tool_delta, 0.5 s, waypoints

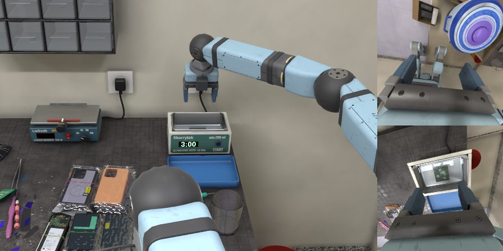R 58 714 1322, -1 98 21, 100 0 5, 73. L -13 510 390, 0 100 0, -7 0 100, 94. Camera 1657, 2 53 85, 100 -3 0

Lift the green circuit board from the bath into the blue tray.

R493499536 L500500536
